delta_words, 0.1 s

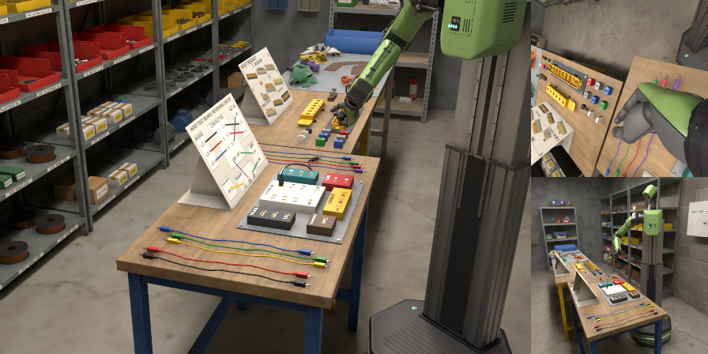R 267 676 2174, -65 27 71, 56 81 20, 0, tips 14 34 124, 17 56 127, 6 44 74, -10 41 66. Base. Camera 1676, 0 40 92, 100 -1 0

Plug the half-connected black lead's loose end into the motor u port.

R down 4 away 1 tipnear 3 cw 6 tipleft 6 close 1t501501501i499504500m500500500r500500500 B500500500
